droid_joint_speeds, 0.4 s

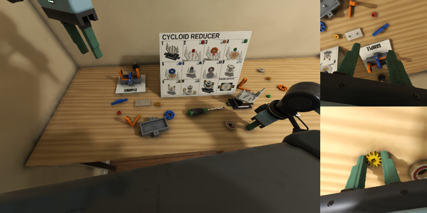R joints 101 97 -89 127 81 -75 16, 329 -458 15, 0 0 -100, -26 97 0, 26. L joints 142 27 -88 83 109 -105 23, 530 137 306, -1 1 -100, 59 81 0, 46. Torso joints 376. Base. Camera 196 -11 466, 56 -9 -82, -16 -99 0

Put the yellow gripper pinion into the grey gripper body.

[0.03, 0.00, 0.06, 0.04, 0.04, -0.08, 0.03, 0.99, 0.00, 0.00, 0.00, 0.00, 0.00, 0.00, 0.00, 0.58, 0.000, 0.000, 0.000, 0.000]
